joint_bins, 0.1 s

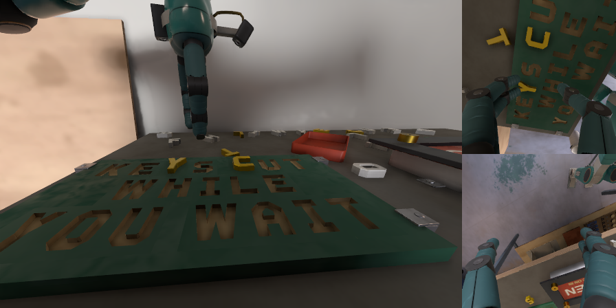R joints 110 137 -78 123 111 -92 -78, 287 -494 156, 0 -1 -100, 0 100 -1, 126, tips 0 -75 146, 12 74 147, -12 74 147. L joints 98 68 -51 129 -81 100 -61, 387 158 100, 0 0 -100, -82 -57 0, 59, tips 0 39 146, 12 -38 147, -12 -38 147. Torso joints 389. Base. Camera 184 32 134, 88 32 -34, 34 -94 0

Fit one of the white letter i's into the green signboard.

128 128 129 128 128 127 128 255 128 128 128 128 128 128 128 128 128 140 111 118 120 127 126 160 117 128 128 128 128 128 128 128 128 128 127 128 128 128
